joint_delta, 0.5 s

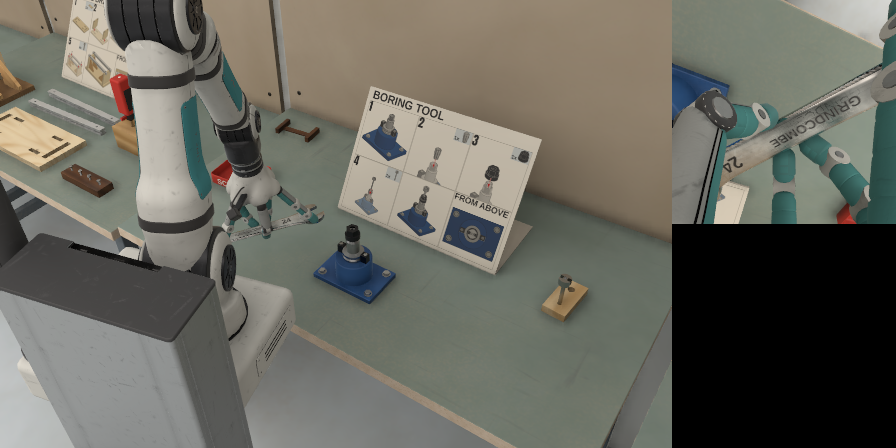R joints -16 8 138 -6 31 -22, 404 85 972, 5 -5 -100, 72 69 0, 24, tips 0 -21 146, 99 -32 141, 12 16 146, -11 16 145, -100 -33 140. Torso joints 731. Base. Camera -502 -493 1864, 70 32 -64, 38 -92 -5

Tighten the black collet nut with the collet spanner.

R582455578495465471485t500511495i501500499m498493496r500493498l500500501 B500500500
